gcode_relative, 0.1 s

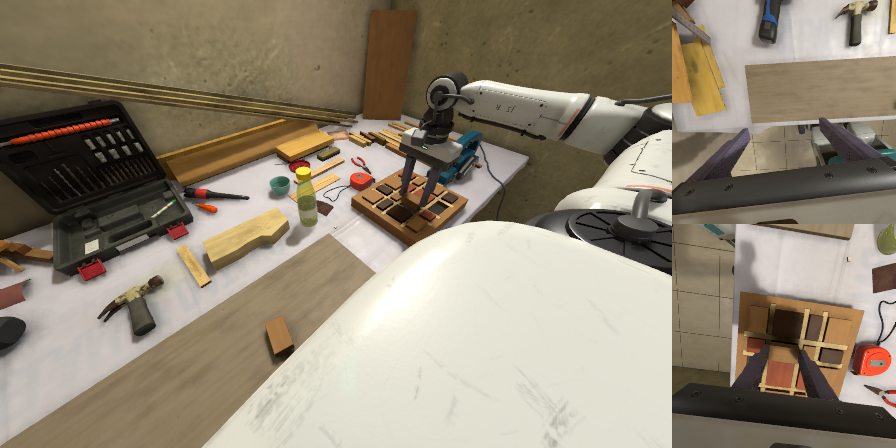R 303 -564 75, 0 0 -100, 99 -10 0, 54. L 330 331 225, 0 0 -100, 0 -100 0, 128. Base. Camera 125 -59 463, 48 -51 -71, -73 -68 0

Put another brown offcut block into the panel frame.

T1 G91 G1 X-0.2 Y-0.5 Z-3.2 A0.0 B0.0 C0.0 S43.8
